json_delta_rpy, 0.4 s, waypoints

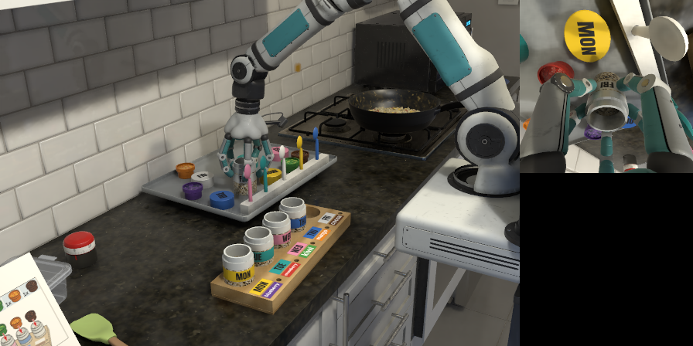R 622 41 83, 6 9 -99, -9 99 8, 57, tips 0 -37 147, 35 -11 147, 22 30 147, -21 29 147, -33 -11 147. Base. Camera -152 1090 616, 53 -76 -38, -83 -56 -4

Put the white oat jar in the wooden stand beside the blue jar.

{"arm": {"position": {"x": -0.5, "y": -1.1, "z": 14.2}, "rotation": {"roll": 0.0, "pitch": 0.0, "yaw": 0.2}, "grip": 0.24, "thumb": {"thumb_x": 0.0, "thumb_y": 15.8, "thumb_z": -6.1}, "index": {"index_x": -21.2, "index_y": 7.1, "index_z": -9.0}, "middle": {"middle_x": -13.1, "middle_y": -17.4, "middle_z": -9.1}, "ring": {"ring_x": 12.6, "ring_y": -18.7, "ring_z": -9.2}, "little": {"little_x": 21.0, "little_y": 6.7, "little_z": -9.8}}}
